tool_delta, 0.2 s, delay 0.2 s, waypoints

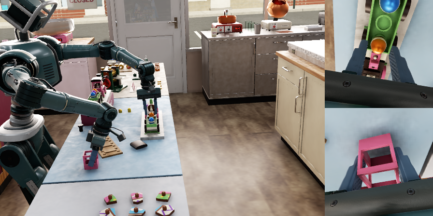R -310 635 1281, -37 93 -3, 9 0 -100, 47. L -84 570 1633, 4 100 1, -100 4 -2, 36. Base. Camera 1508, -2 32 95, 100 5 0

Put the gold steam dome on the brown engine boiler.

R516451460511500527496 L440531465499507520497 B499500500
